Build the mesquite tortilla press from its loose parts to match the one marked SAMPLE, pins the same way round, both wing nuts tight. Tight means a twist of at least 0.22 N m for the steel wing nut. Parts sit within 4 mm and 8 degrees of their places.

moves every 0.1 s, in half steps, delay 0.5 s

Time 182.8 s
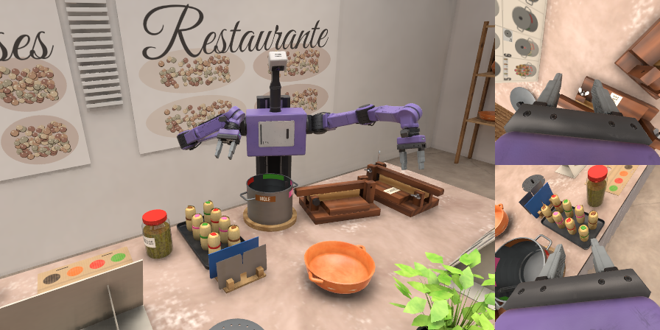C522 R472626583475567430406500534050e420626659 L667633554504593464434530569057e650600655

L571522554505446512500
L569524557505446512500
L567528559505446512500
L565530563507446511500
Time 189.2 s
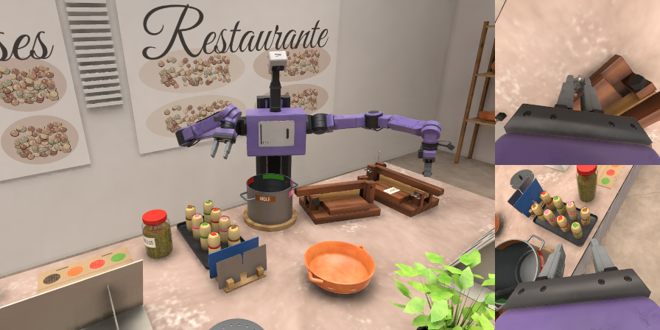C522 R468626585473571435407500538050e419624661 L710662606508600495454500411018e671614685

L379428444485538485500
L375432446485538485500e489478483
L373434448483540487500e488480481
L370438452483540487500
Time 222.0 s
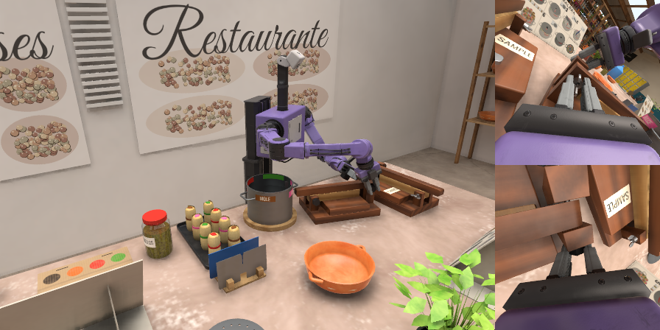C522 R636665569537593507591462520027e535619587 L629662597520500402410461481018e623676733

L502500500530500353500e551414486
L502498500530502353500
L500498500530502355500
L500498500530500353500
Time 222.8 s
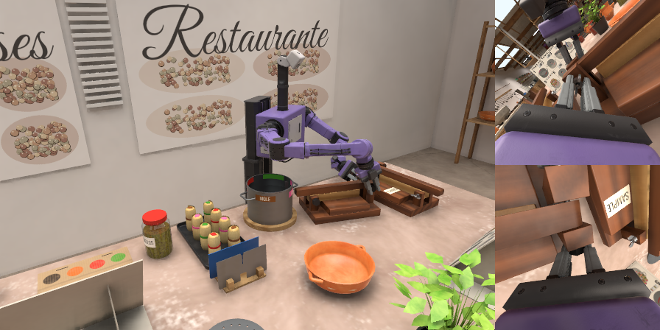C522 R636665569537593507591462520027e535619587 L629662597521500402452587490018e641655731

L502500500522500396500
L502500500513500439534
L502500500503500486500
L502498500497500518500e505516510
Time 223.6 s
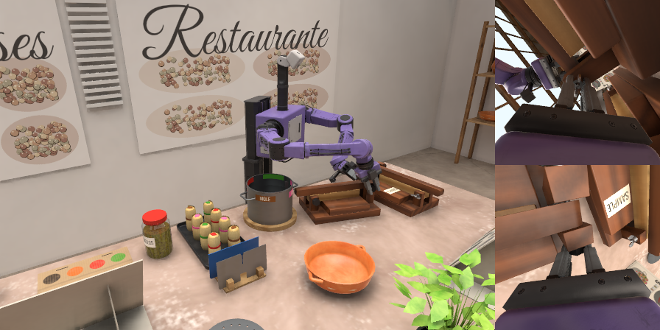C522 R636665569537593507591462520027e535619587 L629662597520500402576563515026e644628723

L498500500482500578500
L500498500477500606500
L500500500472500629500
L500500502471500641500e482598530
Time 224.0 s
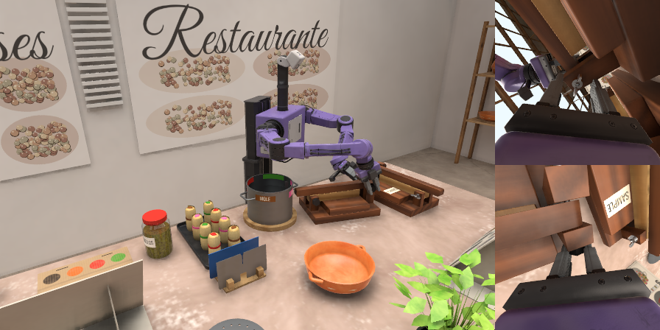C522 R636665569537593507591463520027e535619587 L630662597520500402566574514052e645632725

L502500502470500645500
L502500502470500645500
L502500502468500645500
L502500502468498645500
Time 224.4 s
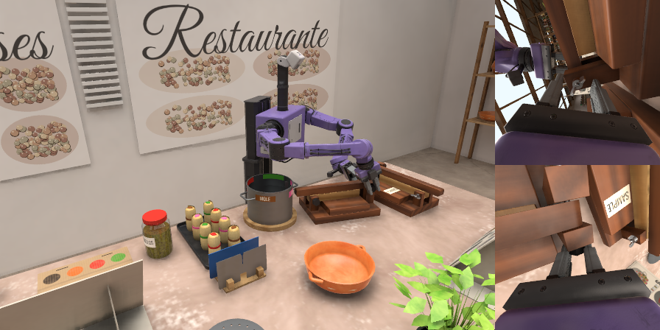C522 R636665569537593507591463520027e535619587 L629662597520500402538592508052e645638726

L502500502468498647500
L502500500470498647500
L502500500470500647500
L502500500468500647500e424576504
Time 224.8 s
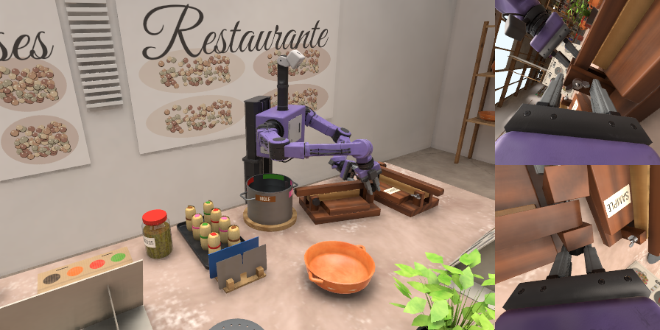C522 R636665569537593507591463520027e535619587 L629662597520501402465593493052e642652731

L500500502468500647500
L502500502469498639500
L502500502478498604500
hold
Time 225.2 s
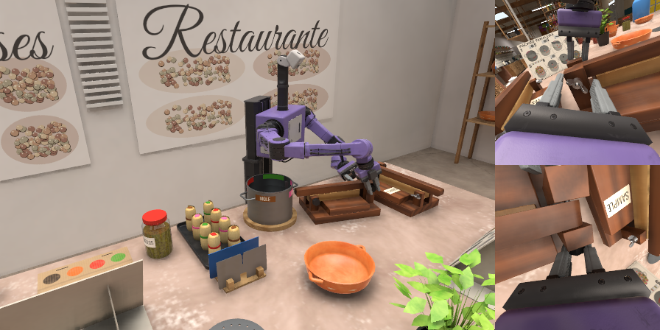C522 R636665569537593507591463520027e535619587 L629662597520501402407532481052e632668733

hold
L500498500497500508460
L500500500498500502460
L500500500500500500465
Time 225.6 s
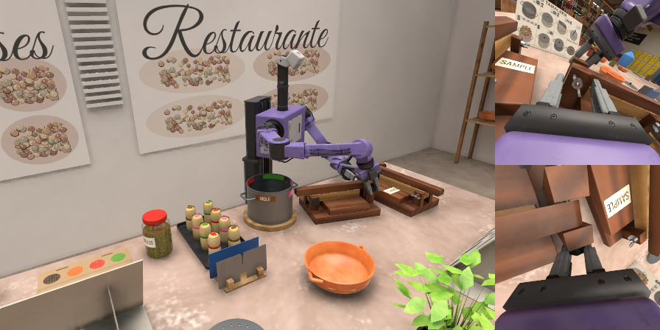C522 R636665569537593507591463520027e535619587 L629662597520500402412457482052e621677733

hold
L500500500501500492500
L500500500509500457500
L500500500517500416500
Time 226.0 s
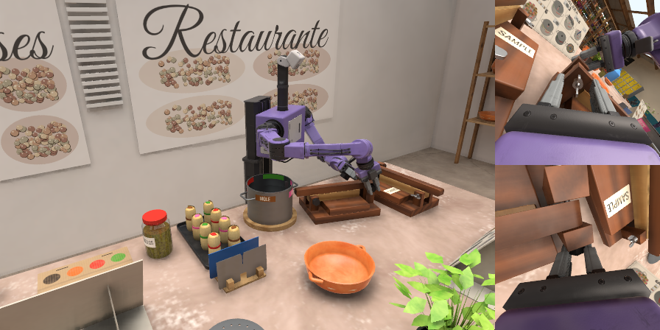C522 R636665569537593507591463520027e535619587 L630662597520500402421441483035e619678733

L500500500524500382500
L500500500529500363500
L500500500530500355500
L500500500530500353500e570428496
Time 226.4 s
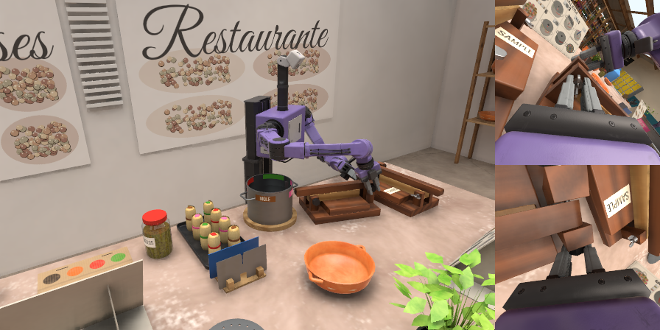C522 R636665569537593507591462520027e535619587 L630662597520500402420442483018e619678733

L502500500530500353500
L502500500530500353500
L502500500530500353500
L502500500532500353500e545406482
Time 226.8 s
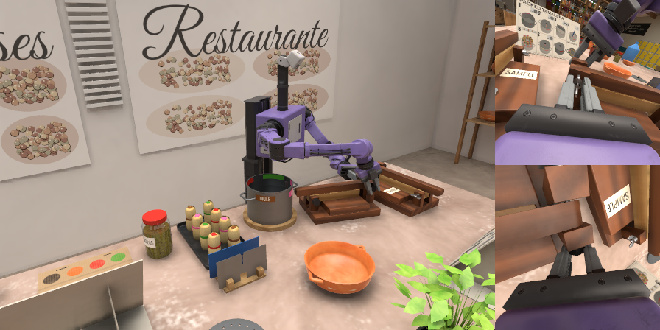C522 R636665570537593507591462520027e535619587 L629662597521500402402507479018e630671733

L502500500532500353500
L502500500532500353500
L502500502530500353500
L502500502530500353500
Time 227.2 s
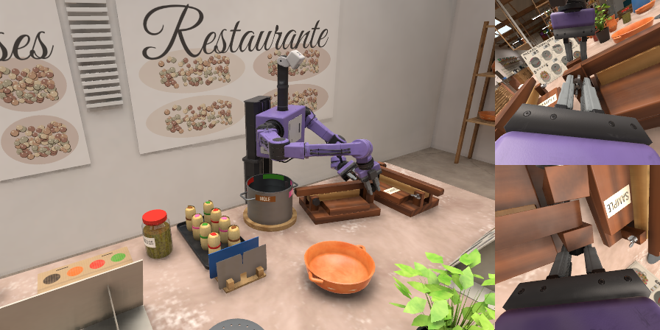C522 R636665570537593507591462520027e535619587 L629662597521500402429569485018e637662732

L502500502530500353500e503402468
L502498500531500361500
L502498500522500396500
L502498500512500445534
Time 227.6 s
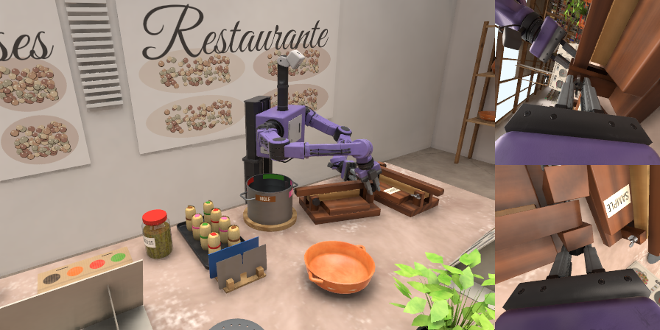C522 R636665569537593507591462520027e535619587 L629662596521500402507600501018e644644728

L502498502497500514500
L500498502486500569500e508548521
L500500502483500588500
L500500500483500582500
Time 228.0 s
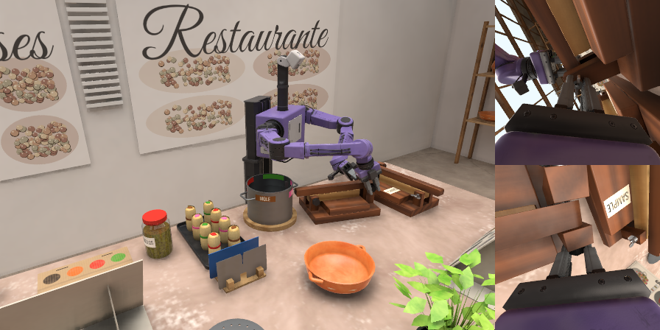C522 R636665570537593507591462519027e535619587 L629662596520500402571569515018e644629723

L500500500485500565500
L502500500488500555500
L500500500488500551500
L500500500488500553500
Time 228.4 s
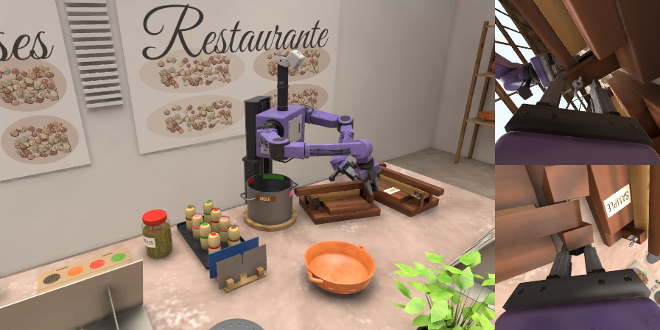C522 R636665569537593507591462520027e535619587 L630662597520500402564576513052e644630724

L500500502484500578500
L500500502478500604500e486576523
L500498502472500629500
L500500502469500639500
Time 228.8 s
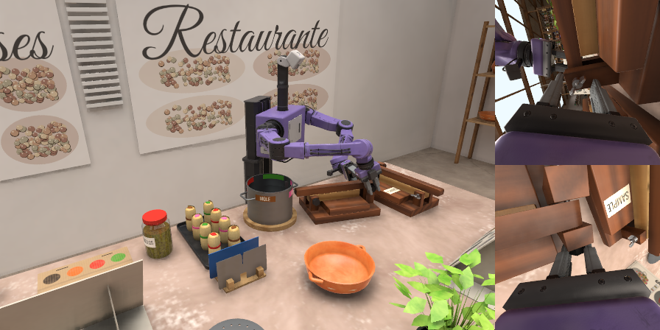C522 R636665569537593507591463520027e535619587 L630662596520500402533594507052e645638726

L502500500468500645500
L502500500468500645500
L502500500470500647500
L502500502470500647500e435586511
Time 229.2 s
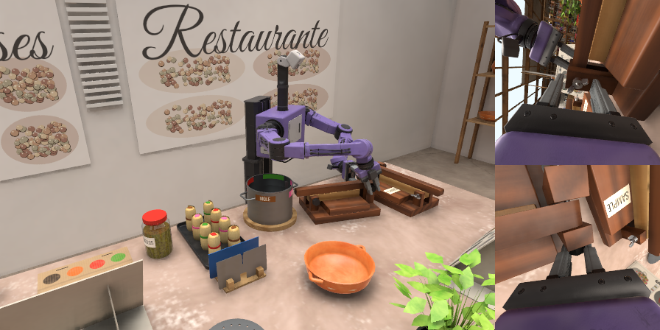C522 R636665569537593507591463520027e535619587 L629662596520501402492600499052e644644728

L502500502470500647500
L502500502468498647500
L500500502468498645500
L502500502471498639500
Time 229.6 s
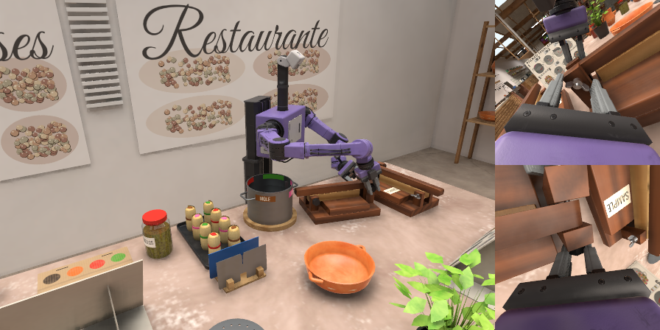C522 R636665569537593507591463520027e535619587 L629662596520500402426566485052e639659732

L502500502478498604500
hold
hold
L500500500497500508460
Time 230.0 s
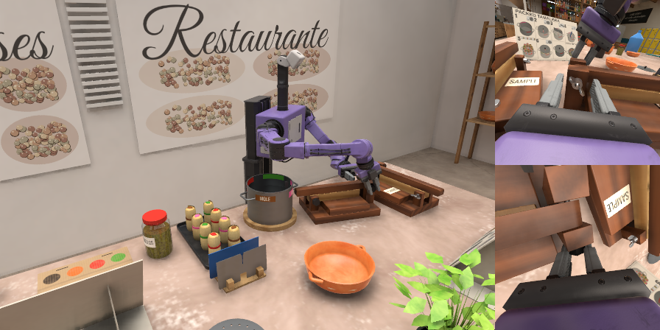C522 R636665569537593507591463520027e535619587 L629662596520500402403483480052e626673733

L500500500498500502460
L500500500500500500460
L500500500500500500482
hold
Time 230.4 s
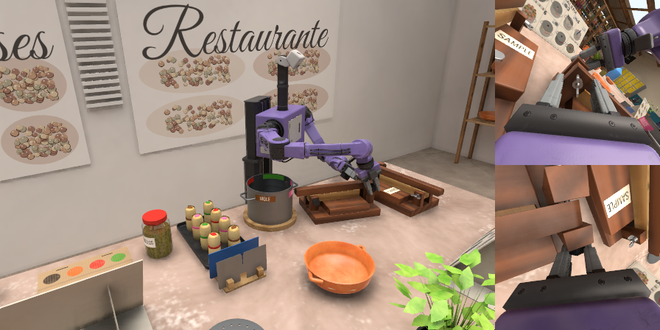C522 R636665569537593507591463520027e535619587 L630662597521500402421441483052e619678733

hold
L500500500509500457500
L500500500517500414500
L500500500526500377500
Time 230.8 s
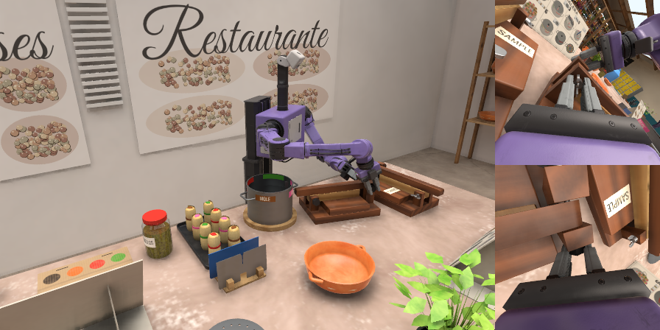C522 R636665569537593507591463520027e535619587 L630662597520500402421440484018e619678733

L500500500529500361500
L500500500530500355500
L502500500530500353500
L502500500530500353500
L502500500532502353500
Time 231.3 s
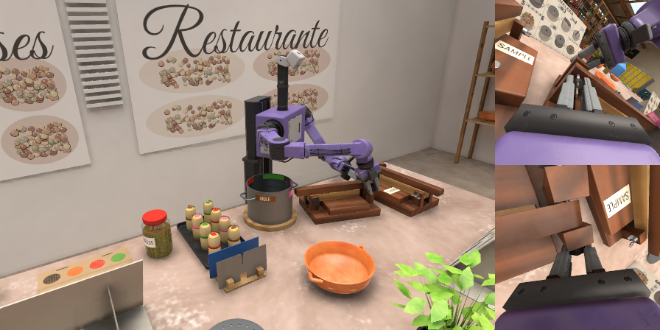C522 R636665569537593507591462520027e535619587 L630662596521500402407469480018e623675733

L502500500532500353500
L502500500532500353500e547404482
L502500500530500353500
L502500500530502353500
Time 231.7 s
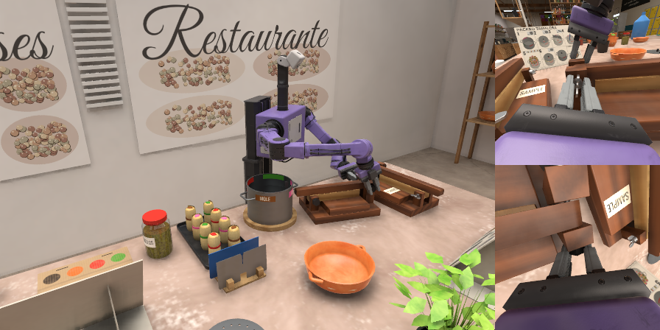C522 R636665570537593507591462520027e535619587 L629662596521500402409536480018e632668733

L502500500530500353500
L502500500530500353500e512400473
L502500500530500353500
L502498500531500361500
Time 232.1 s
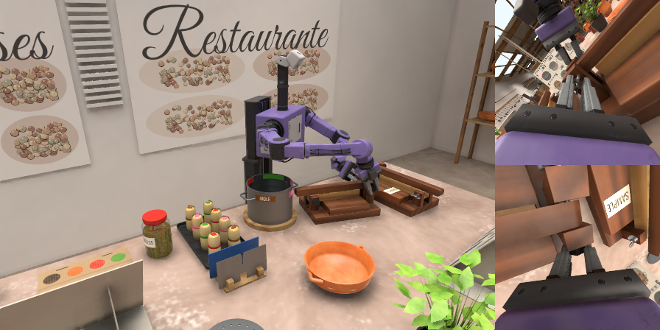C522 R636665569537593507591462520027e535619587 L629662596521500402469595493018e642651730

L502498500524500396500
L502498500512500445534
L502498502497500514500e502514504
L500500502486500569500
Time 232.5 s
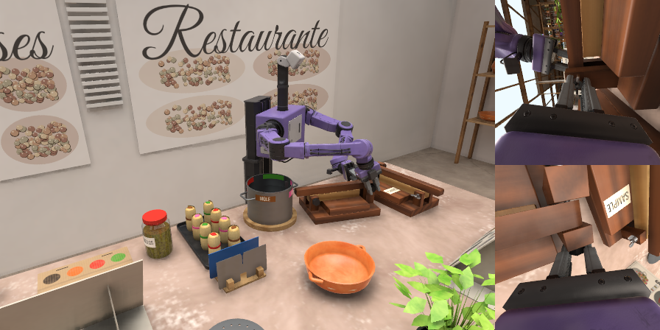C522 R636665569537593507591462520027e535619587 L629662596520500402535593507018e644639727

L500500502481500588500
L502500502482500580500
L500500500485500565500
L500500500488500555500
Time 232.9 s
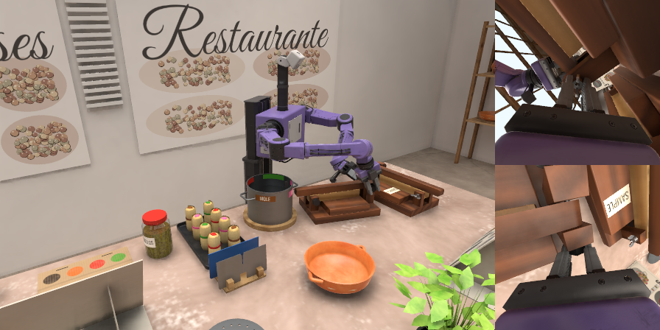C522 R636665569537593507591462519027e535619587 L630662596520500402576563516035e644627722

L500500500490500551500
L500498500488500553500
L500500500484500578500e491560517
L500498500476500604500
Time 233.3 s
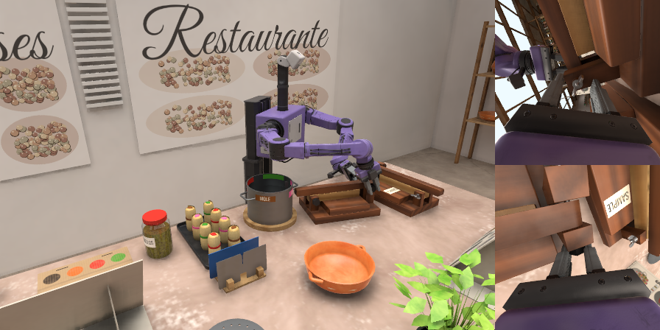C522 R636665569537593507591463520027e535619587 L630662596520500402542590509052e645636726

L500500502472500629500
L502500502469500641500
L502500502470500645500
L502500502470500645500
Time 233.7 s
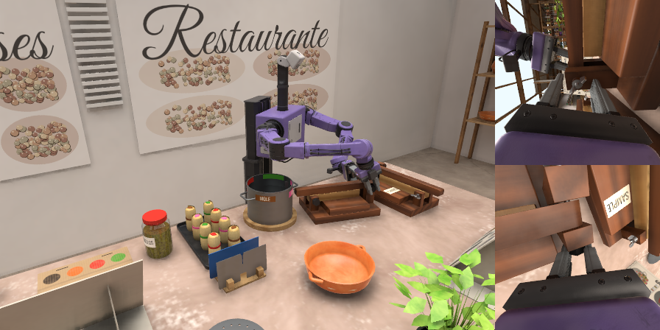C522 R636665569537593507591463520027e535619587 L630662596520500402519598504052e645639727

L500500502470500645500e443592515
L500500502468500647500
L502500502468498647500
L502500502468498647500
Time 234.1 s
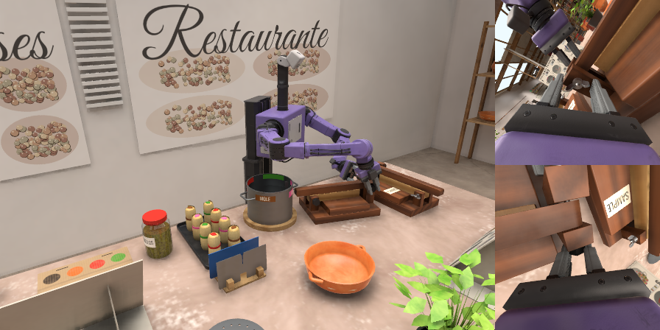C522 R636665569537593507591463520027e535619587 L630662596520500402448585489052e641655731

L502500500470498647500
L502500500471498639500
L502500500478500604500
hold
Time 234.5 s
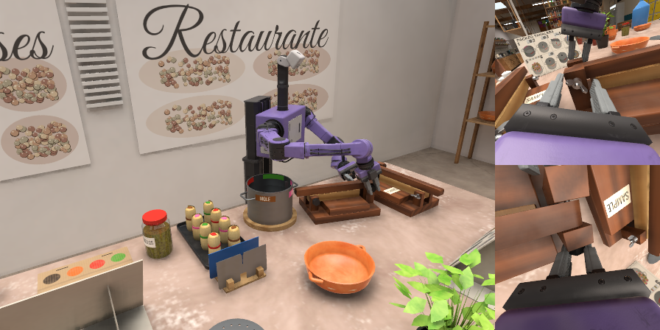C522 R636665569537593507591463520027e535619587 L629662596520500402404522481052e632668733

hold
L500500502497500508460
L500500502498498502460
L500500502500498500460
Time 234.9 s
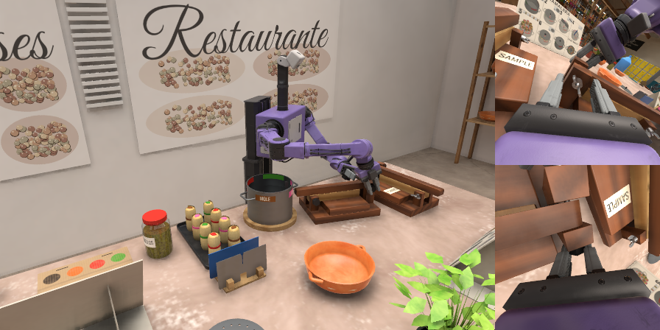C522 R636665569537593507591463520027e535619587 L630662596520501402412457481052e624675733

L500500500
L500500500502500494500
L500500500509500457500
L500500500517500416500
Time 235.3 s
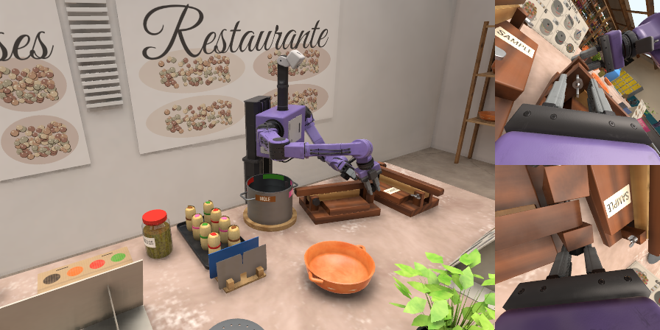C522 R636665570537593507591463520027e535619587 L630662596520500402421441484018e619678733

L500500500526500379500
L500500500529500363500
L500500500530500355500
L502500500530502353500
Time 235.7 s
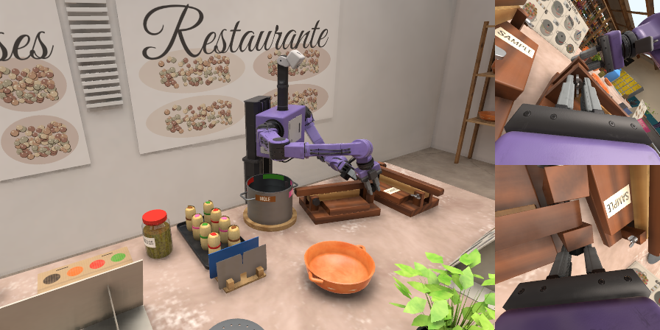C522 R636665570537593507591462520027e535619587 L630662596521500402420442483018e619678733

L502500500530502353500
L502500500530502353500
L502500500530500353500e551410484
L502500500530500353500
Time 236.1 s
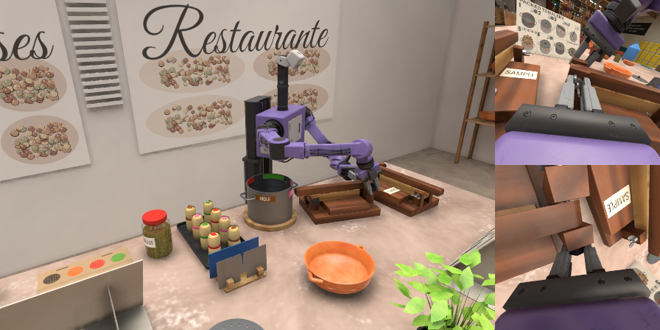C522 R636665570537593507591462520027e535619587 L630662596521500402402507479017e630670733

L502500500530500353500
L502500500532500355500
L502500500532500353500e520400474
L502500500532500353500
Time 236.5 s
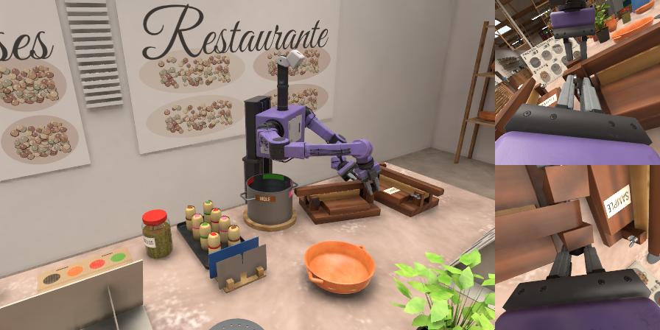C522 R636665569537593507591462520027e535619587 L630662596520500402429569485017e637661732

L502500500530500353500
L502500500529500361500
L502500500522500396500
L502500500513500439535
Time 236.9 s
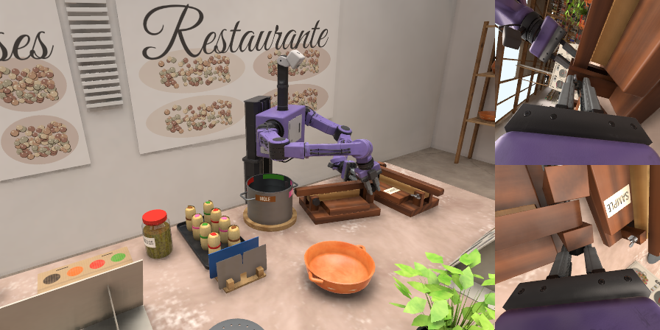C522 R636665569537593507591462520027e535619587 L629662596520500402497600499017e643647729

L502500500503500486500
L502500500497500518500
L500498500493500537500e505528510
L498498500492500545500
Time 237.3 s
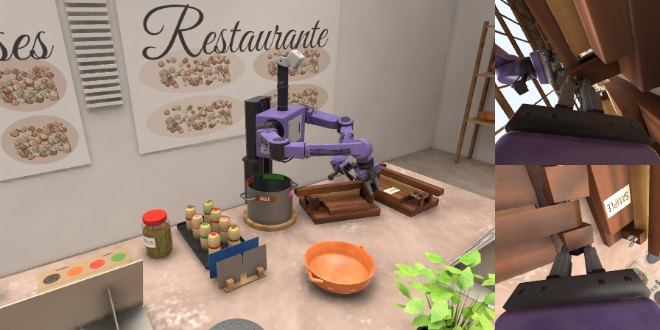C522 R636665570537593507591462520027e535619587 L630662596520500402566574513017e644632724

L498498500490500549500
L500500502488500555500
L500500502482500578500
L498500500477500606500
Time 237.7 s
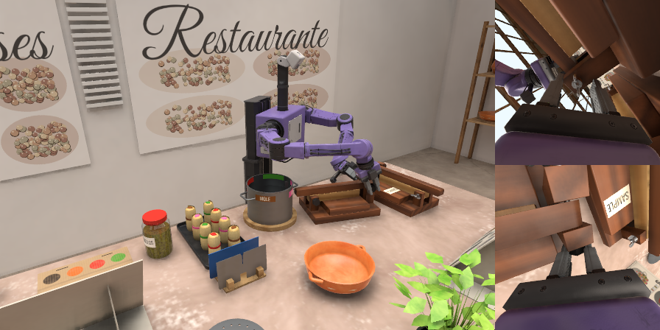C522 R636665569537593507591463520027e535619587 L630662596520500402574565515052e644627722

L500500500472500629500e494588529
L502500500471500641500
L502500502470500645500e478602530
L502500502470500645500
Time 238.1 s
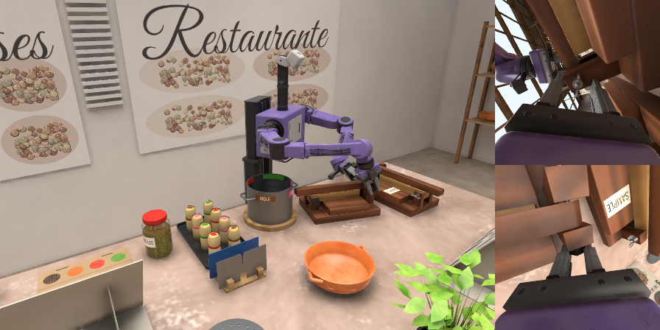C522 R636665569537593507591463520027e535619587 L630662596520500402554583511052e644632724

L502500502468500645500
L502498502468500645500
L502500502468498647500e443594517
L502500502470498647500
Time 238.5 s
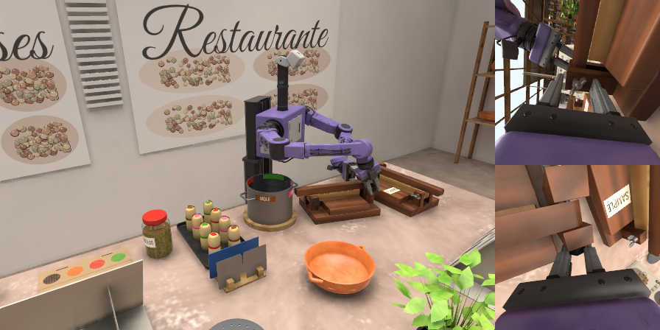C522 R636665569537593507591463520027e535619587 L629662596520501402483599497052e643647729

L502500502470498647500
L502500502470500647500
L500500500468500647500
L502500500469498639500
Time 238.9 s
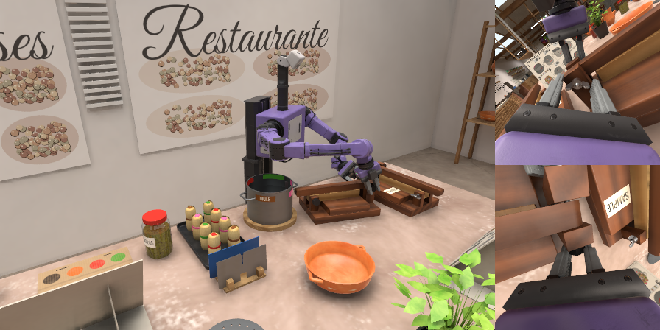C522 R636665569537593507591463520027e535619587 L630662596520500402420558484052e637661732

L500500500476498604500
hold
hold
L500500502499500508460
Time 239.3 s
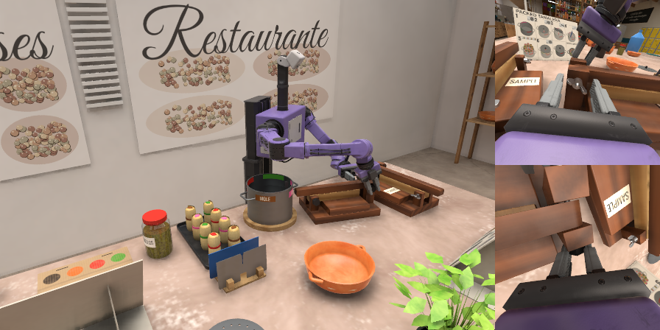C522 R636665569537593507591463520027e535619587 L630662596520501402402493480052e630670733

L502498502500500502460
L500500502500500500462
L500500500
hold
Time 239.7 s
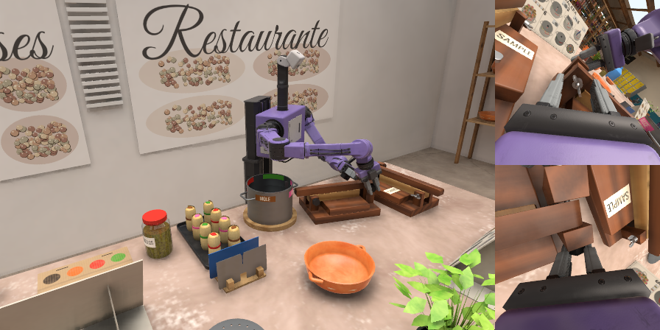C522 R636665569537593507591462520027e535619587 L630662596520500402420442483052e621677733

hold
L500500500509500457500
L500500500517500414500
L500500500526500377500
L500500500529500361500
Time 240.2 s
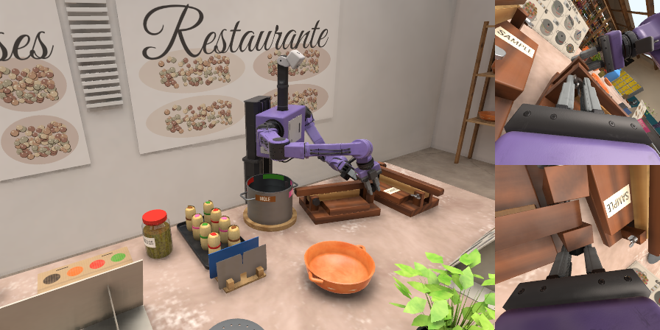C522 R636665570537593507591463520027e535619587 L630662596521500402421441483017e620678733

L500500500530500355500e570434498
L502500500530502353500
L502500500530502353500
L502500500530502353500
L502500500530500353500
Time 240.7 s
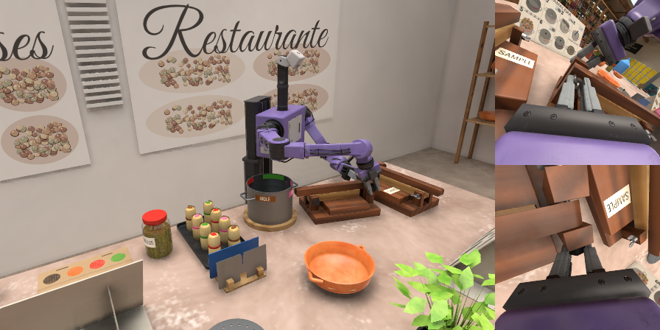C522 R636665569537593507591462520027e535619587 L630662596521500402407470480017e625675733

L502500500530500353500e543406480
L502500500532500353500
L502500500532500355500
L502500500532500353500e518402470
